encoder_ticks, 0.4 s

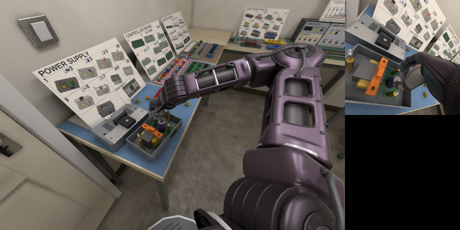R joints 120 60 -124 130 61 -59 71, 456 -178 101, -1 0 -100, 99 15 -1, 32, tips 12 17 104, 20 61 105, 5 61 105, -9 34 54, -18 33 48. Torso joints 600. Base. Head -31 46. Camera 120 -44 483, 60 -36 -72, -51 -86 0
3411,2735,639,3527,2741,1382,2851,32,12,17,104,20,61,105,5,61,105,-9,34,54,-18,33,48,600,0,0,2048,1698,2568

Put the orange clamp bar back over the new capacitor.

3389,2777,660,3427,3101,1575,2127,32,12,17,104,20,61,105,5,61,105,-9,34,54,-18,33,50,601,0,0,2048,1698,2568
